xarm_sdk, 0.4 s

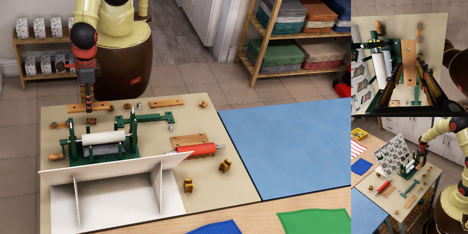R 404 -347 150, -1 0 -100, -92 40 1, 39. Base. Camera 1307 -782 1017, -53 51 -68, 62 78 11
arm.set_servo_cartesian([403.7, -347.2, 150.3, 179.7, -0.3, -113.3])
arm.set_gripper_position(251)
base.move(0.0, 0.0, 0.0)

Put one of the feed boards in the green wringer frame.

arm.set_servo_cartesian([475.9, -337.3, 150.5, 179.9, 0.1, -113.7])
arm.set_gripper_position(198)
base.move(-0.1, 0.0, 0.0)
